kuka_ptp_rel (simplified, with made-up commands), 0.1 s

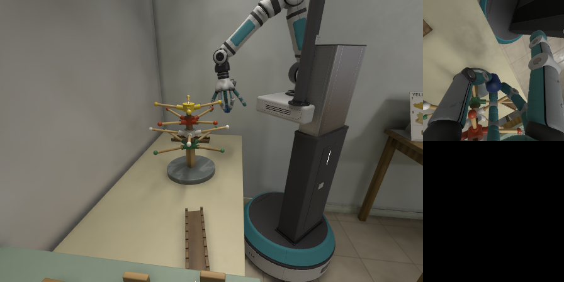R joints -54 12 124 12 54 -98, 254 335 297, -22 -2 -97, -79 60 17, 25, tips 0 -19 146, 96 -31 142, 12 17 146, -13 17 146, -89 -29 145. Torso joints 700. Base. Camera -560 1008 576, 75 -52 -41, -57 -82 0

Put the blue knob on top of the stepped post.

PTP_REL {A1 -1.02, A2 -0.78, A3 -2.78, A4 -0.10, A5 3.23, A6 3.21}
GRIP(10.1)
SET_index({index_x -1.7, index_y -0.3, index_z 1.0})
